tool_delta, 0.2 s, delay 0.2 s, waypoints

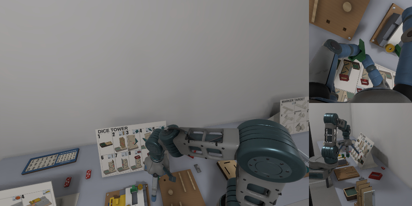R 10 625 266, 0 100 0, -99 0 13, 10, tips 0 -15 156, 101 0 154, 0 14 157, -106 0 152. Base. Camera 778, 0 58 81, 100 0 0

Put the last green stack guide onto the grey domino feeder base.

R536535481500500423490t500513493i497500502m500479487r498500498 B500500501
